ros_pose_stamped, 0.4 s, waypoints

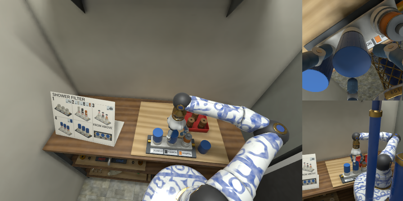R 393 62 169, -1 1 -100, -89 -45 0, 67, tips 0 -41 146, 36 21 147, -36 21 147. Base. Head 5 47. Camera 19 157 820, 68 5 -73, 8 -100 0
pose: {position: {x: 0.3932, y: 0.0621, z: 0.1687}, orientation: {x: -0.851, y: 0.525, z: 0.004, w: 0.001}}
gripper: {position: 0.0671}
thumb: {thumb_x: 0.0000, thumb_y: -0.0413, thumb_z: 0.1463}
index: {index_x: 0.0360, index_y: 0.0209, index_z: 0.1468}
middle: {middle_x: -0.0362, middle_y: 0.0207, middle_z: 0.1469}
base: {forward: 0.0000, left: 0.0000, turn_left: 0.000}
head: {pan: 0.079, tilt: 0.822}

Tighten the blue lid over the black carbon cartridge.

pose: {position: {x: 0.3928, y: 0.0621, z: 0.1609}, orientation: {x: -0.932, y: 0.364, z: 0.003, w: 0.002}}
gripper: {position: 0.0402}
thumb: {thumb_x: 0.0000, thumb_y: -0.0323, thumb_z: 0.1469}
index: {index_x: 0.0278, index_y: 0.0160, index_z: 0.1468}
middle: {middle_x: -0.0280, middle_y: 0.0158, middle_z: 0.1470}
